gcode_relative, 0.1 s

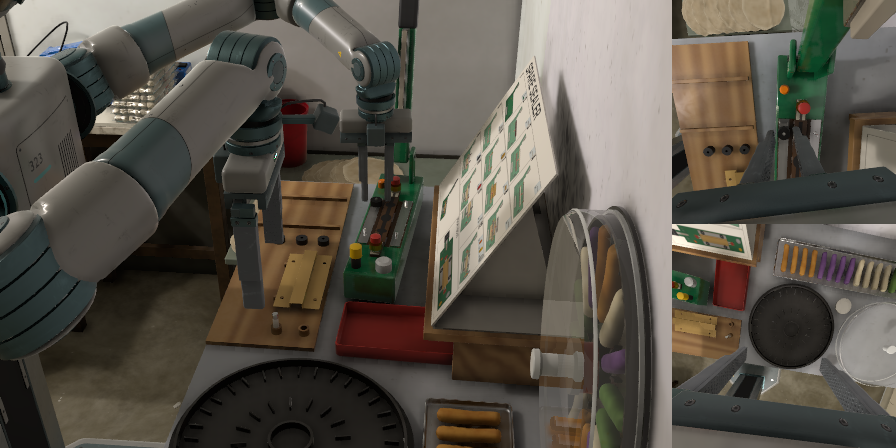R 496 -232 292, 0 0 -100, 0 -100 0, 128. L 600 298 91, 0 1 -100, 100 6 0, 31. Base. Camera 689 -1047 870, -10 84 -53, 99 10 -3

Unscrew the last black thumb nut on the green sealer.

T2 G91 G1 X0.3 Y0.3 Z-1.2
